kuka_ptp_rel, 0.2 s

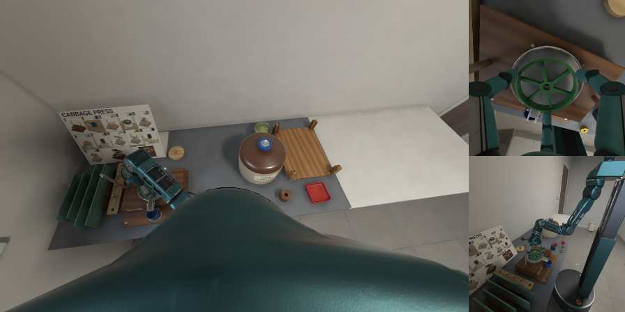R joints -44 23 91 24 -82 145, 391 358 102, 0 0 -100, -14 -99 0, 106, tips 0 -62 153, 53 31 153, -52 30 153. Torso joints 725. Base. Camera 96 -7 803, 49 -6 -87, -11 -99 0

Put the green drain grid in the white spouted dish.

PTP_REL {A1 -0.04, A2 -0.19, A3 -0.66, A4 0.03, A5 0.79, A6 -0.32}
GRIP(91.5)
SET_middle({middle_x 0.0, middle_y 1.0, middle_z 0.0})
